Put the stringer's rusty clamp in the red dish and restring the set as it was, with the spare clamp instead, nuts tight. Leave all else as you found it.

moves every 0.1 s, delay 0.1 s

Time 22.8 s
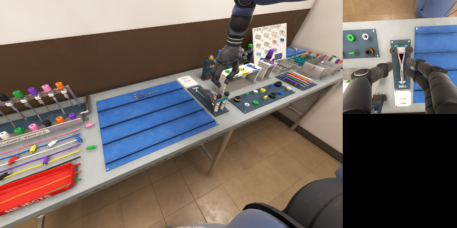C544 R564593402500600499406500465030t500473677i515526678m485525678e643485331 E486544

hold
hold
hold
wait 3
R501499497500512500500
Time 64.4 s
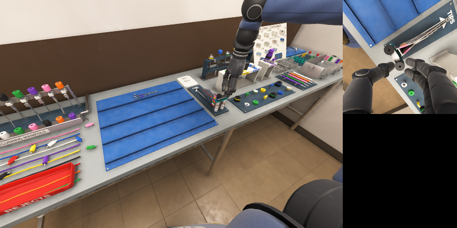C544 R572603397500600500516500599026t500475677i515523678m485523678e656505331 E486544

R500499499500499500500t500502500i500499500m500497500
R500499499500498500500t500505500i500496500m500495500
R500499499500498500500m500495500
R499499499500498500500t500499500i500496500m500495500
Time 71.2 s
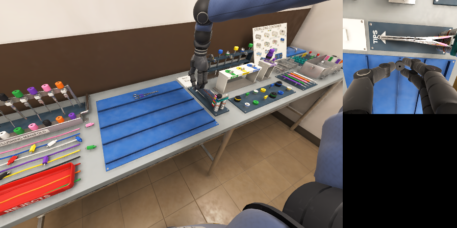C545 R531611421500600500529500404013t500478676i515515678m485512678e616494358 E486544

R471516516500545500500e475518522
R475516514501541500500e479517518
R480516510501537500500e485519515
R487518506501525501500e490518512
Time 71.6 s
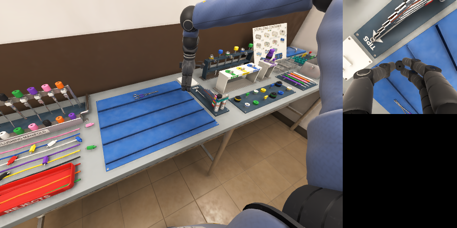C545 R521618426501600499473499404013t500478676i515515678m485512678e607500365 E486544

R491519503
R495515501
R498510499501500500500
R499503499
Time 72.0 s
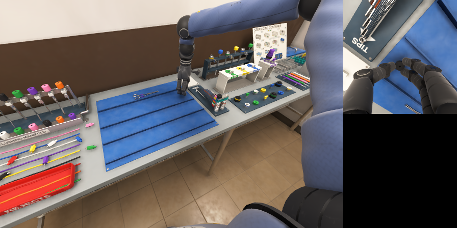C545 R518626428500600500458500409013t500478676i515515678m485512678e603506369 E486544

hold
hold
R500499499
R500500499
R499502499
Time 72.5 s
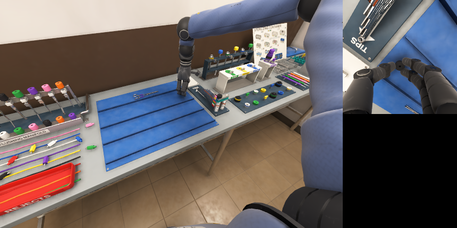C545 R518627428500600500458500409013t500478676i515515678m485512678e604507369 E486544

R499502499
R499502499
R499501498
R499498499
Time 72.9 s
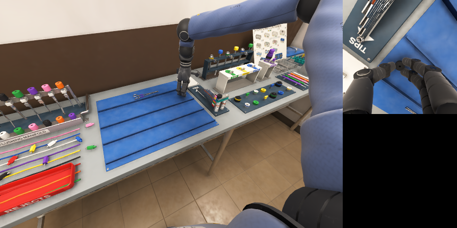C545 R518628428500600500458500409013t500478676i515515678m485512678e604507370 E486544

R500498499
hold
hold
hold
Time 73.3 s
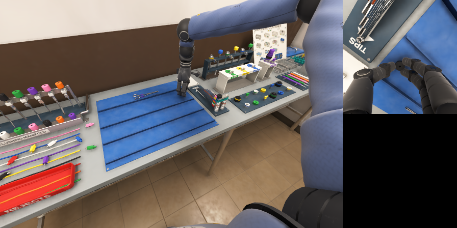C545 R518628428500600500458500409013t500478676i515515678m485512678e604507370 E486544

hold
Rt500508497
Rt500504499i500497499m500498500
Rt500499500i500501500m500501500
Rt500498500i500502500m500502500
R499499498t500497500i500503500m500503500
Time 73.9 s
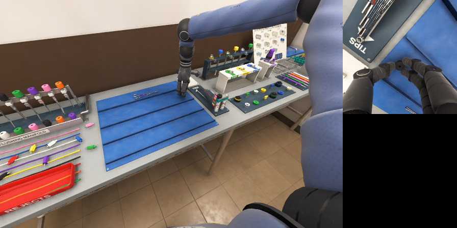C545 R518628428500600500458500409015t500477677i515516678m485513678e604507370 E486544

Rt500496500i500504500m500504500
Rt500493500i500509500m500512500
Rt500496500
Rt500501500i500505500
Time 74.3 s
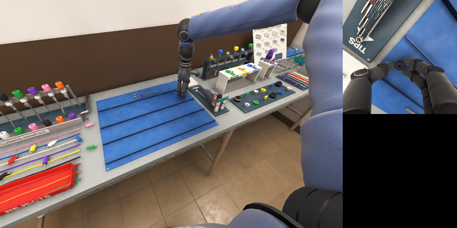C545 R518628428500600500458500409028t500471677i515522678m485520678e604507370 E486544

hold
Rt500502500
R499494499
R500488499
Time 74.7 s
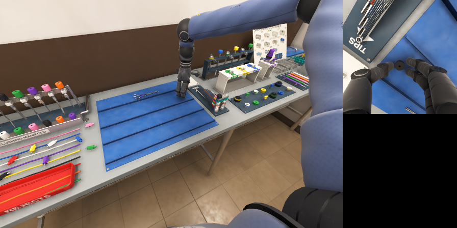C545 R518628428500600500458500409030t500473677i515525678m485526678e604507370 E486544

R503479496500505500500
R507472492500512500500
R512471487500523500500
R517474483500535500500e519492488
